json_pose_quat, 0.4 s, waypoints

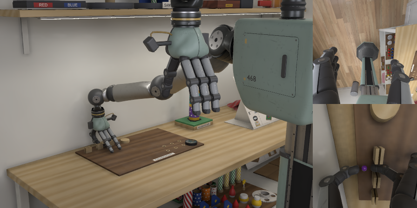R 307 -813 9, -7 -2 -100, -29 96 0, 24, tips 0 -21 129, 23 103 129, 0 20 131, -23 103 129. L 476 99 449, 0 0 -100, 0 -100 0, 126, tips 0 76 145, 23 -74 147, 0 -74 147, -23 -74 147. Base. Camera 911 734 634, -49 -84 -25, -87 50 0
{"right": {"position": [0.307, -0.813, 0.009], "rotation": [0.034, 0.149, -0.988, 0.007], "gripper": 0.024, "thumb": [0.000, -0.021, 0.129], "index": [0.023, 0.103, 0.129], "middle": [0.000, 0.020, 0.131], "ring": [-0.023, 0.103, 0.129]}, "left": {"position": [0.476, 0.099, 0.449], "rotation": [0.001, -1.000, 0.000, 0.001], "gripper": 0.126, "thumb": [0.000, 0.076, 0.145], "index": [0.023, -0.074, 0.147], "middle": [0.000, -0.074, 0.147], "ring": [-0.023, -0.074, 0.147]}, "base": [0.000, 0.000, 0.000]}

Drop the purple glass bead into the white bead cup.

{"right": {"position": [0.307, -0.812, 0.007], "rotation": [0.034, 0.148, -0.988, 0.008], "gripper": 0.020, "thumb": [0.000, -0.018, 0.129], "middle": [0.000, 0.017, 0.130], "ring": [-0.023, 0.102, 0.129]}, "left": {"position": [0.476, 0.100, 0.448]}}
